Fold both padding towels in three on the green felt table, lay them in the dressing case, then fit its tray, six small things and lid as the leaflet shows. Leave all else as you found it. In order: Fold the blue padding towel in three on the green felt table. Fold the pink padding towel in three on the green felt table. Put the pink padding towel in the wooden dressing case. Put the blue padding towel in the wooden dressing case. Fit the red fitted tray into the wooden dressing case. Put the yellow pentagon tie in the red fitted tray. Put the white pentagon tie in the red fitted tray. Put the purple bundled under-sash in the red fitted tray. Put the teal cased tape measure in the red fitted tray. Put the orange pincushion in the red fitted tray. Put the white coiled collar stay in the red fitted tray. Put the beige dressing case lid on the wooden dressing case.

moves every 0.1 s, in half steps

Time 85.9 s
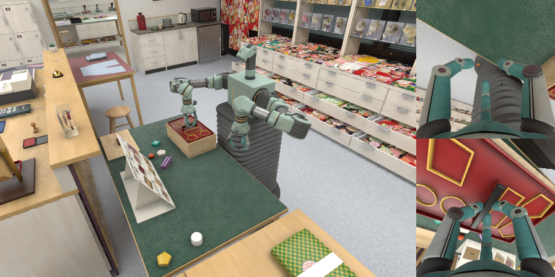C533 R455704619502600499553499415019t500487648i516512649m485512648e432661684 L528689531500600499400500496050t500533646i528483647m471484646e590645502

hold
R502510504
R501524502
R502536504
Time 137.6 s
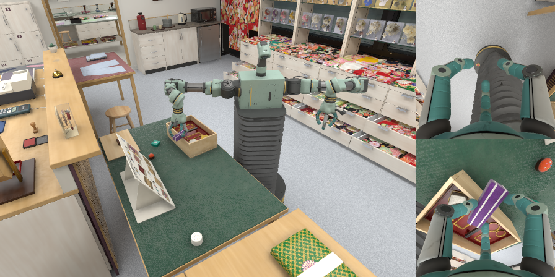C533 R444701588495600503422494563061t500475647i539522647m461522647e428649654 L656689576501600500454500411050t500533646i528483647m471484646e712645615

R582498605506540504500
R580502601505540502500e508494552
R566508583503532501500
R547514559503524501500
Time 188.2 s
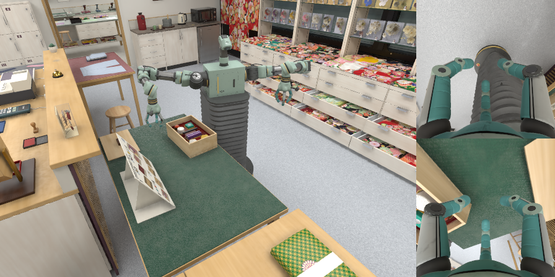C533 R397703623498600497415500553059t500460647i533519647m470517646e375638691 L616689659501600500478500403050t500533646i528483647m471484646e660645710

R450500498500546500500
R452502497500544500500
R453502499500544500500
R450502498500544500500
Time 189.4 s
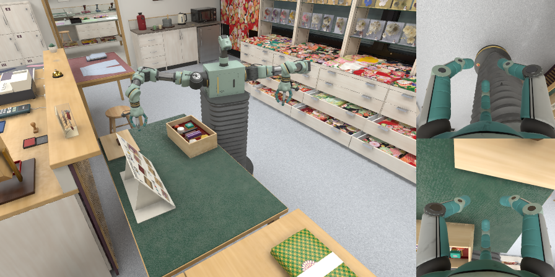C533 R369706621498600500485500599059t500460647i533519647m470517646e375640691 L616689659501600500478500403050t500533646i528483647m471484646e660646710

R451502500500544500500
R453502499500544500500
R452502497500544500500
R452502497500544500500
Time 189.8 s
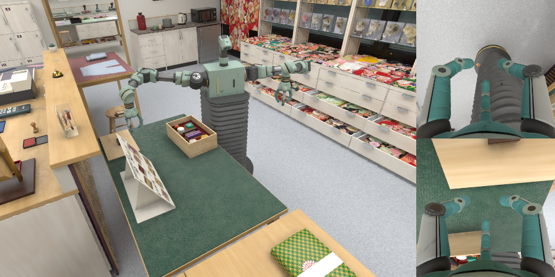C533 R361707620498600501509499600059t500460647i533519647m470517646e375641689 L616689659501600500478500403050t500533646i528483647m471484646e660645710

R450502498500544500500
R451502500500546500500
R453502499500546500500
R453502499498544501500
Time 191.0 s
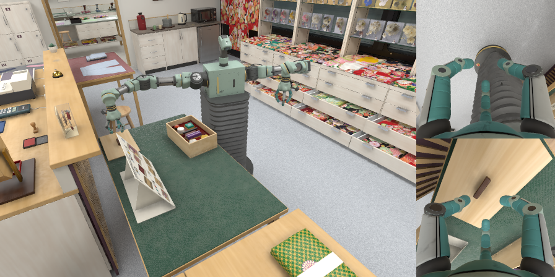C533 R333709618501600501583499556059t500460647i533519647m470517646e376649674 L616689659501600500478500403050t500533646i528483647m471484646e660646710

R476502501500524500500
R487500502499514503500
hold
hold
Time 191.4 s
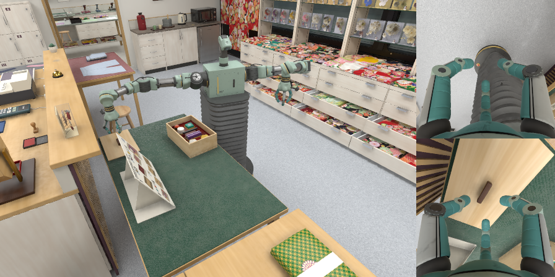C533 R330710618500600501587500549059t500460647i533519647m470517646e377652670 L616689659501600500478500403050t500533646i528483647m471484646e660646711

R502496504500500500500
hold
hold
Rt500508500i495497500m502499501
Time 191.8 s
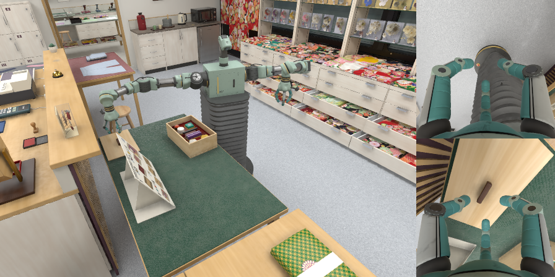C533 R330710618500600501587500549059t500460647i533519647m470517646e377652670 L616689659501600500478500403050t500533646i528483647m471484646e660645710

hold
hold
Rm501499500
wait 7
R504496503
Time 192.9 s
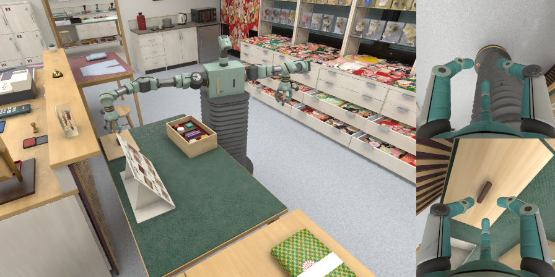C533 R330710618500600501587500549048t500468647i528516647m472516647e377652670 L616689659501600500478500403050t500533646i528483647m471484646e660646710

hold
hold
R502496504
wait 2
R503514501
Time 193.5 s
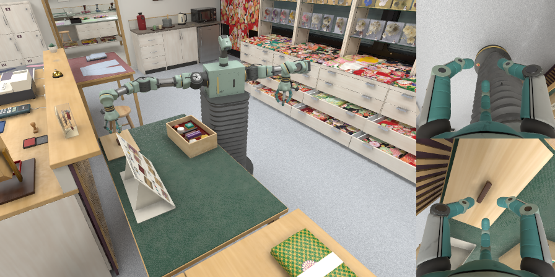C533 R330710618500600501587500549048t500468647i528516647m472516647e377651671 L616689659501600500478500403050t500533646i528483647m471484646e660646710

R503534501500498500500
R504558500
R504570500498498501500
R504572500
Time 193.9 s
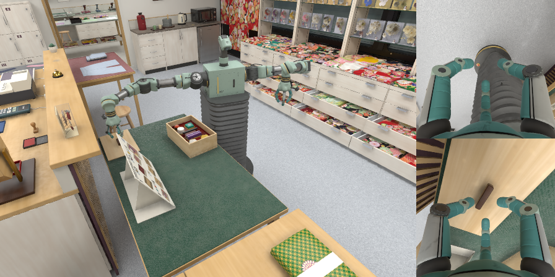C533 R331719618500600501587500550048t500468647i528516647m472516647e377653670 L616689659501600500478500403050t500533646i528483647m471484646e660646710

R503566501
R503552501
R501536502
R501518502
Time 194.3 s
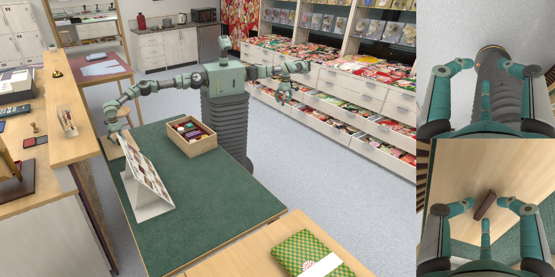C533 R331730617500600500587500550048t500468647i528516647m472516647e377656668 L616689659501600500478500403050t500533646i528483647m471484646e660646710

hold
R502498504
hold
hold
Rt500510500i493496500m507496500
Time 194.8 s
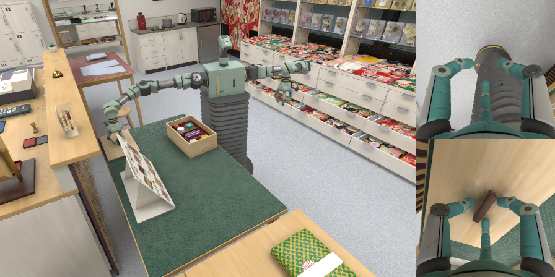C533 R331731617500600500587500550048t500468647i528516647m472516647e377656668 L616689659501600500478500403050t500533646i528483647m471484646e660646711

Rt500506502i495497501m505497501
Rt500506502i495497501m505497501
Rt500507502i495497501m505497501
Rt500509500i494496500m506496500
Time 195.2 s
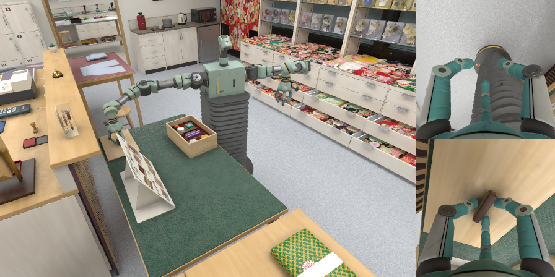C533 R331731617500600500587500550034t500476649i522513648m478513648e377656668 L616689659501600500478500403050t500533646i528483647m471484646e660646710

Rt500510499i493496499m507496499
Rt500512497i493496498m507496498
Rt500513496i493496498m507496498
Rt500514495i492494497m508494497
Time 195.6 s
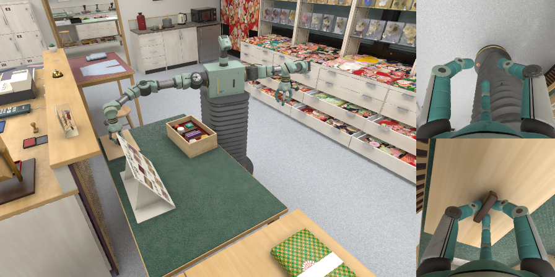C533 R331731617500600500587500550021t500484649i516512648m484511648e377656668 L616689659501600500478500403050t500533646i528483647m471484646e660646710

Ri493492497m507492497
Ri494489497m506490497
Ri495487496m505487496
Ri494486495m506486495
R501492502
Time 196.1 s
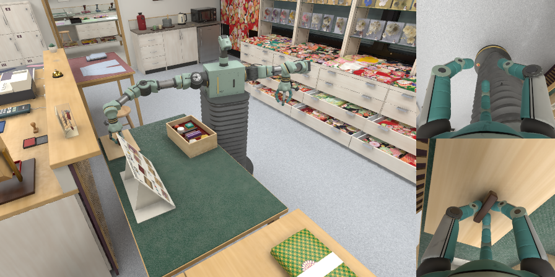C533 R331731617500600500587500550018t500483649i514510648m486510648e377656668 L616689659501600500478500403050t500533646i528483647m471484646e660646711

R506474504
R517452503
R547436504e488464547
R576432504499498498500
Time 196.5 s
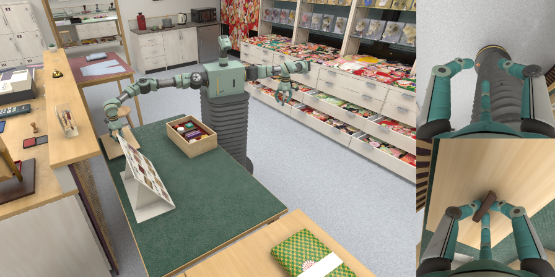C533 R332726617500600500587500550018t500482650i514508647m486508647e376652672 L615689659501600500478500403050t500533646i528483647m471484646e660646711

R597436505
R602442507
R605446503500498500500
R606446503
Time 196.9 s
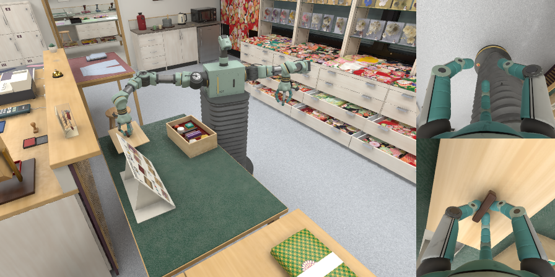C533 R349716618500600500586500551018t500482650i514508647m486508647e375644684 L616689659501600500478500403050t500533646i528483647m471484646e660645711

R605446503
R606446505e500486522
R604446506
R606446505499498498500
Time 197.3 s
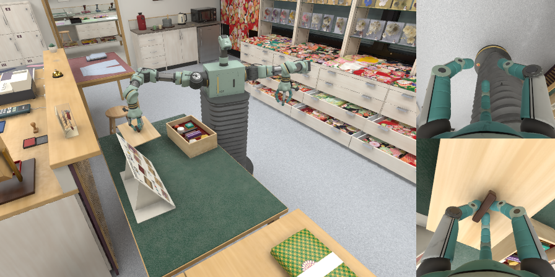C533 R371705618500600500586500551018t500482650i514508647m486508647e375641688 L616689659501600500478500403050t500533646i528483647m471484646e660645710

R605450503
R607454504500498500500
R609464503500498500500
R612476504e500518469
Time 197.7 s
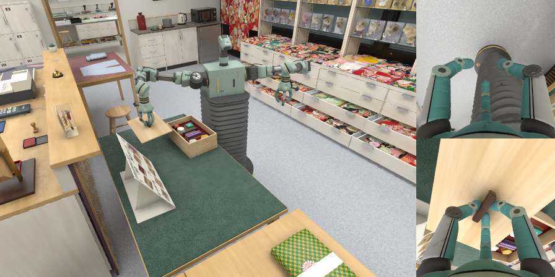C533 R388698618499600500585501552018t500482650i514508647m486508647e375639688 L616689659501600500478500403050t500533646i528483647m471484646e660645710

R614486503e501526457
R616492504499498498500e501538448
R616494504e504540437
R616496504
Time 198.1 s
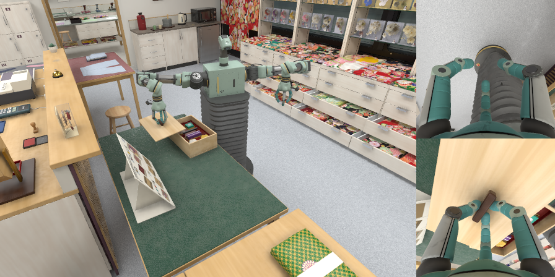C533 R411696619499600499585501553018t500482650i514508647m486508647e376645679 L616689659501600500478500403050t500533646i528483647m471484646e660645710

R614496505502498499500
R614496503
R614496503
R614496505499498498500
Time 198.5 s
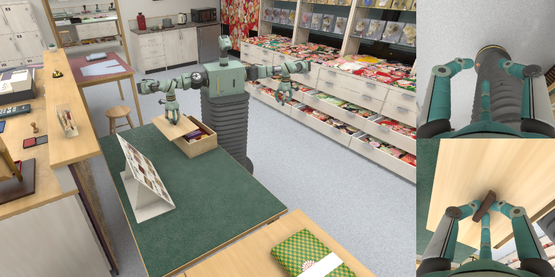C533 R432696619499600500584501554018t500482650i514508647m486508647e380656662 L616689659501600500478500403050t500533646i528483647m471484646e660645710

R614496505e562554379
R610496505500498500500e568530385
R591496503500498500500e558506410
R566496503e545496437
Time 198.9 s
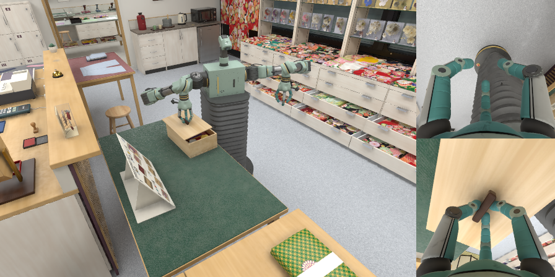C533 R452696619499600499584501555018t500482650i514508647m486508647e391664641 L616689659501600500478500403050t500533646i528483647m471484646e660645711

R536496504
hold
hold
hold
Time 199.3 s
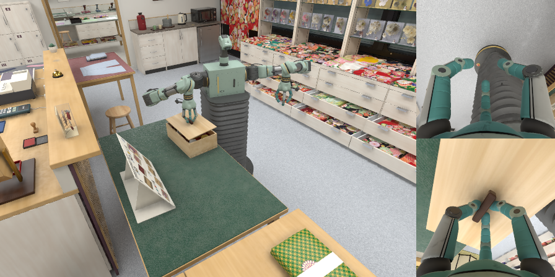C533 R456696620500600499583501555018t500482650i514508647m486508647e394663637 L616689659501600500478500403050t500533646i528483647m471484646e660645711

R498496501
hold
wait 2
R498498501
hold
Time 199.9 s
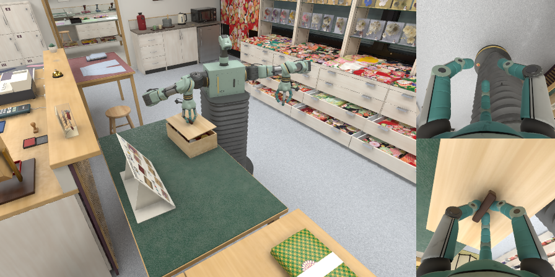C533 R456696620500600500583500555018t500482650i514508647m486508647e393663638 L616689659501600500478500403050t500533646i528483647m471484646e660645711

hold
R499496503
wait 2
R502498504498500505500
R503500505496500509500
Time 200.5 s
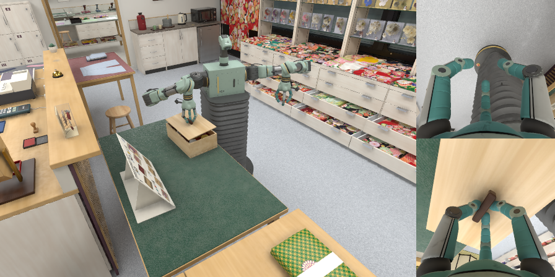C533 R456696620499600499584501555018t500482650i514508647m486508647e394663637 L616689659501600500478500403050t500533646i528483647m471484646e660645711

R504508504495500512500e513490482
R503512505494500510500e510490488
R502512504
hold
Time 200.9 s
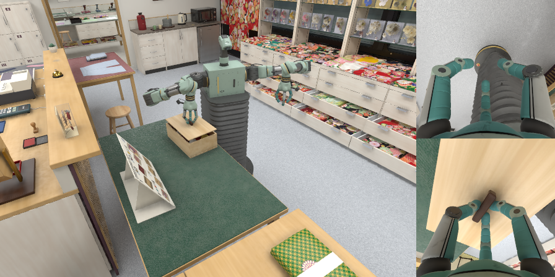C533 R456699620493600496583508555018t500482650i514508647m486508647e395662635 L616689659501600500478500403050t500533646i528483647m471484646e660645711

hold
R499496503
hold
R499498503
R499510503
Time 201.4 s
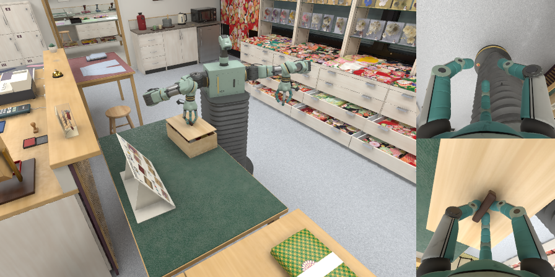C533 R456699620493600496583508555018t500482650i514508647m486508647e395662635 L616689659501600500478500403050t500533646i528483647m471484646e660645711

R500522504499498503500e496502502
R500524504e496502502
R501518502e500500500
R501514502
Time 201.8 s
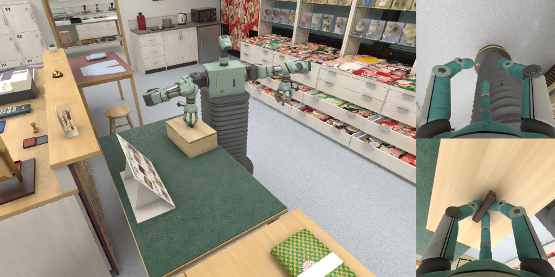C533 R456704620492600496583509556018t500482650i514508647m486508647e395662636 L616689659501600500478500403050t500533646i528483647m471484646e660645711

R501512502
R499508503
hold
hold
Rt500498499i505503500m495503500
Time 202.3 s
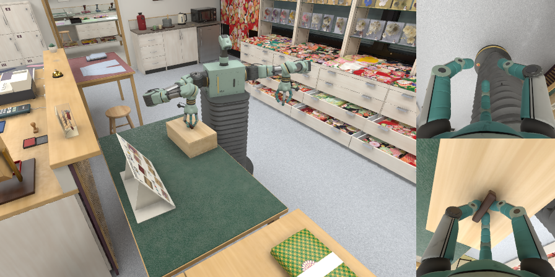C533 R456705620492600496583509556018t500482650i514508647m486508647e394663636 L616689659501600500478500403050t500533646i528483647m471484646e660645711

Rt500494498i505503499m495503499
Rt500494498
Rt500494498i505502499m495502499
R499500503t500492499i507503500m493503500
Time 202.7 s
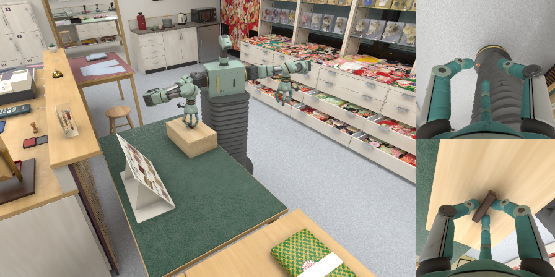C533 R456705620492600496583509556029t500475648i518511646m482511646e394663636 L616689659501600500478500403050t500533646i528483647m471484646e660645711

Rt500495499i507504500m493504500
Rt500499500i506503501m494504501
Rt500502499
hold
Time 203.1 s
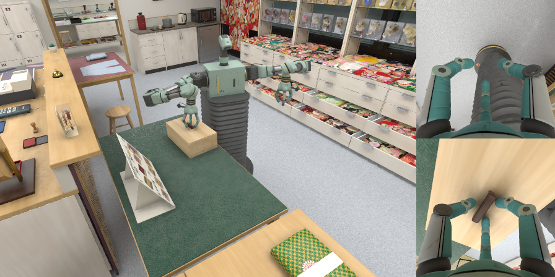C533 R456705620492600496583509556042t500472647i525514647m474515647e394663636 L616689659501600500478500403050t500533646i528483647m471484646e660645711

hold
R501476502t500491500i506503500m495503500
R502452504t500483500i513508500m487507500
R506424513t500476500i519511500m481511500
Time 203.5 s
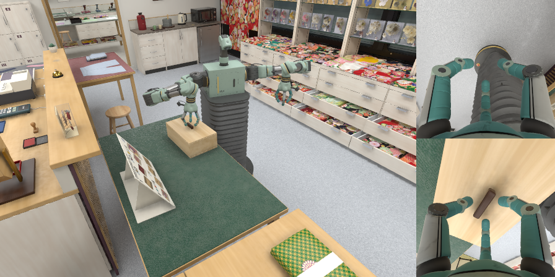C533 R457700620492600496583509556060t500461647i533519647m467519647e395662636 L616689659501600500478500403050t500533646i528483647m471484646e660645711

R515408526t500474500i523514500m477513500e518442478 Le499500498
R523406542t500473500i525514500m475514500e527428473
R529414553t500472499i525515499m475514499e530430471
R527434549t500478500i521512499m479512499e528444475
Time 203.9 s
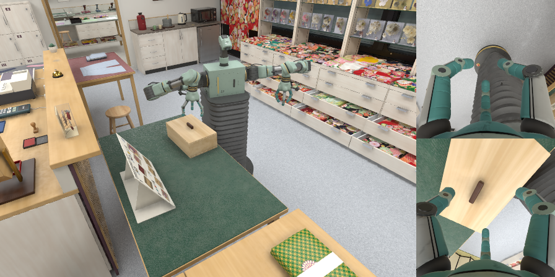C533 R461684627492600495583510556127t500428647i562536648m438535647e399650631 L616689659501600500478500403050t500533646i528483647m471484646e660645711

R521456537t500488500
R510476520t500493499
Rt500497499
Rt500498500
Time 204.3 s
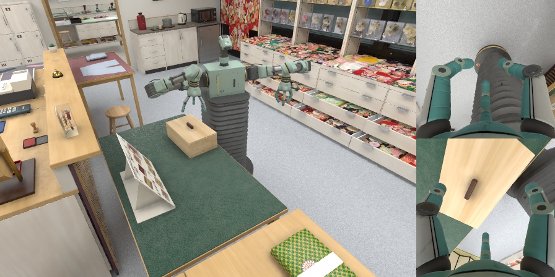C533 R463680631492600495583509556142t500417646i571541647m429541647e402645629 L616689659501600500478500403050t500533646i528483647m471484646e660645711

hold
hold
Rt500501500
hold
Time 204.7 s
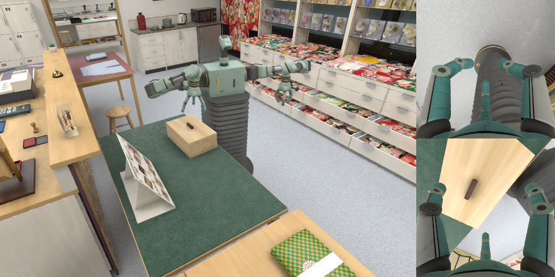C533 R463680631492600496583509556142t500418647i571541647m429541647e402645629 L616689659501600500478500403050t500533646i528483647m471484646e660645711

hold
hold
hold
hold
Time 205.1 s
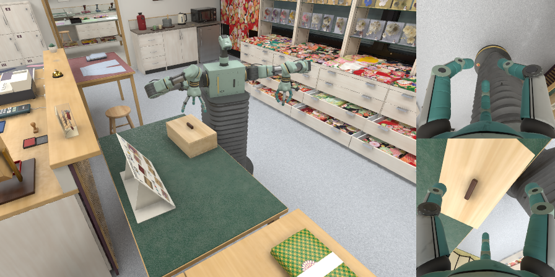C533 R463680631492600496583509556142t500418647i571541647m429541647e402645629 L616689659501600500478500403050t500533646i528483647m471484646e660645711

done
